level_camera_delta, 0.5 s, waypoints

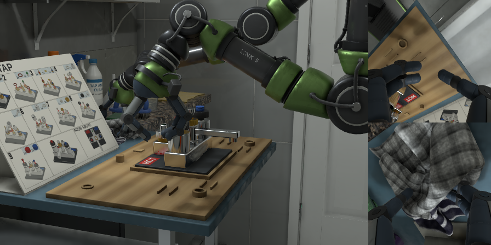R -217 349 1567, -25 97 9, 79 25 -56, 59, tips 0 -39 146, 12 38 147, -12 36 147. L -52 244 989, 0 100 0, -91 0 -41, 26, tips 0 22 129, 12 -21 131, -12 -21 130. Base. Camera 379, 0 21 98, 100 0 0

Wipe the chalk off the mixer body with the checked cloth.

R501507500500500500456t500524500i500476500m500478500 L500500500500500500501t500500500i500500500m500500501 B500500500
